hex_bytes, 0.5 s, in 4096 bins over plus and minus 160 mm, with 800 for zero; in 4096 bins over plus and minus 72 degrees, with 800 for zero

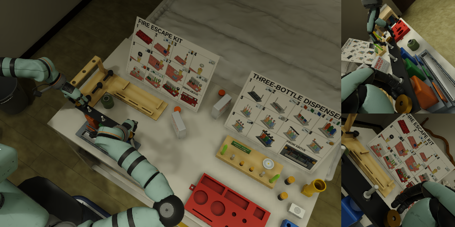R -160 1009 425, 1 100 0, 47 0 88, 32, tips 13 17 105, 20 61 105, 5 62 105. L -376 1010 561, 0 100 0, -95 0 31, 32, tips 12 -16 105, 20 -61 105, 5 -62 106. Base. Camera 1192, 0 89 45, 100 0 0

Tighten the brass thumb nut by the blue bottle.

7FB80180680980C7FFBC77FD84C8007F87B18008007CE80C8007F77FB8008047FAB927FF7BB7FD8008348007FF84C7FF800800800
